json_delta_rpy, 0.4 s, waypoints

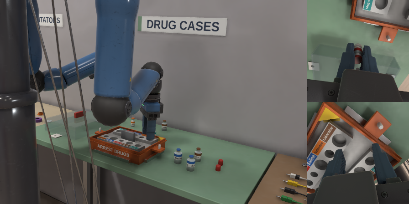R 333 -127 82, 0 1 -100, -60 -80 -1, 48. L 376 113 121, 1 1 -100, -100 -10 -1, 15. Base. Camera -490 -747 449, 78 58 -23, 60 -80 5

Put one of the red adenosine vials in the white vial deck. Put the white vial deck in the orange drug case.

{"right": {"position": {"x": 8.5, "y": -64.4, "z": -0.2}, "rotation": {"roll": -0.5, "pitch": 0.0, "yaw": 37.0}}, "left": {"position": {"x": -10.2, "y": -57.8, "z": -9.3}, "rotation": {"roll": -0.3, "pitch": 0.1, "yaw": 0.0}, "grip": 0.10}, "base": {"forward": 0.0, "left": 0.1, "turn_left": 0.0}}
